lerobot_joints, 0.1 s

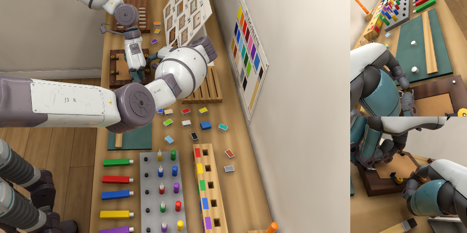R joints 61 -5 -62 42 94 -75 -90, 632 259 13, -11 18 -98, -49 84 22, 0, tips 44 96 117, 40 136 149, 7 50 80. L joints 73 62 -100 103 -70 38 112, 508 240 23, 0 -2 -100, -5 100 -2, 0, tips 26 -44 133, 27 -73 135, 9 -54 84. Torso joints 563. Base. Camera 285 -734 988, 25 60 -76, 94 -34 4
{"right_j1.pos": 61.1, "right_j2.pos": -5.4, "right_j3.pos": -62.3, "right_j4.pos": 41.5, "right_j5.pos": 94.2, "right_j6.pos": -75.3, "right_j7.pos": -89.8, "right_grip.pos": 0, "right_thumb_x.pos": 44.3, "right_thumb_y.pos": 95.5, "right_thumb_z.pos": 117.4, "right_index_x.pos": 40.1, "right_index_y.pos": 136.3, "right_index_z.pos": 149.0, "right_middle_x.pos": 7.3, "right_middle_y.pos": 49.6, "right_middle_z.pos": 80.0, "left_j1.pos": 73.1, "left_j2.pos": 62.1, "left_j3.pos": -100.1, "left_j4.pos": 102.5, "left_j5.pos": -70.0, "left_j6.pos": 38.0, "left_j7.pos": 112.4, "left_grip.pos": 0, "left_thumb_x.pos": 25.7, "left_thumb_y.pos": -43.8, "left_thumb_z.pos": 132.9, "left_index_x.pos": 27.0, "left_index_y.pos": -73.2, "left_index_z.pos": 134.9, "left_middle_x.pos": 8.6, "left_middle_y.pos": -53.8, "left_middle_z.pos": 84.1, "t1.pos": 563.0, "forward.pos": 0.0, "left.pos": 0.0, "turn_left.pos": 0.0}

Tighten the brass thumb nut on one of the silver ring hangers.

{"right_j1.pos": 61.5, "right_j2.pos": -5.3, "right_j3.pos": -64.8, "right_j4.pos": 42.3, "right_j5.pos": 90.9, "right_j6.pos": -73.6, "right_j7.pos": -88.3, "right_grip.pos": 0, "right_thumb_x.pos": 44.8, "right_thumb_y.pos": 95.6, "right_thumb_z.pos": 117.7, "right_index_x.pos": 38.0, "right_index_y.pos": 111.0, "right_index_z.pos": 154.9, "right_middle_x.pos": 7.3, "right_middle_y.pos": 49.6, "right_middle_z.pos": 79.9, "left_j1.pos": 73.0, "left_j2.pos": 59.6, "left_j3.pos": -98.4, "left_j4.pos": 99.2, "left_j5.pos": -66.4, "left_j6.pos": 46.5, "left_j7.pos": 100.9, "left_grip.pos": 0, "left_thumb_x.pos": 26.3, "left_thumb_y.pos": -57.3, "left_thumb_z.pos": 126.4, "left_index_x.pos": 29.2, "left_index_y.pos": -61.5, "left_index_z.pos": 129.1, "left_middle_x.pos": 8.6, "left_middle_y.pos": -53.8, "left_middle_z.pos": 80.7, "t1.pos": 561.5, "forward.pos": 0.0, "left.pos": 0.0, "turn_left.pos": 0.0}
